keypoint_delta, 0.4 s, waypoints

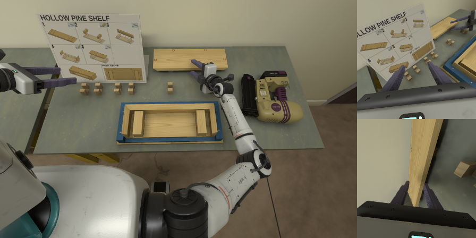R 85 662 586, -40 42 82, 1 89 -45, 50. L -437 523 416, 40 67 62, 84 -1 -54, 80. Base. Camera 738, 1 91 41, 100 -1 0

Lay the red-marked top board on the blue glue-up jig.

R499514499503501502502501502 L492497504501501498503499501 B500500500
